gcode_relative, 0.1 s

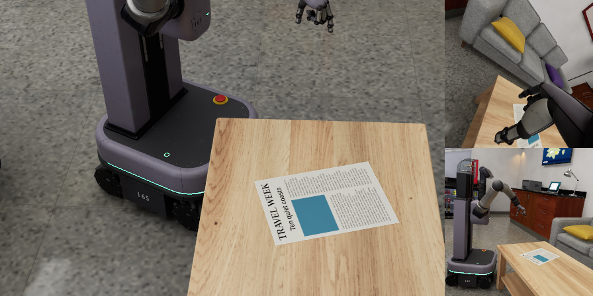R 434 39 697, 0 0 -100, 100 0 0, 51, tips 13 -4 104, 13 82 105, 5 36 63, -8 34 55. Camera 1108 -1379 1699, -42 61 -67, 85 53 -5

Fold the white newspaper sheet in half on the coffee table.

G91 G1 X9.0 Y-18.4 Z-1.3 A0.0 B0.0 C-0.6 S34.7
M100 (thumb) 0.1 -15.3 -1.4
M100 (index) 0.0 14.8 -1.3
M100 (middle) 0.0 0.0 1.5
M100 (ring) 0.9 0.1 1.8
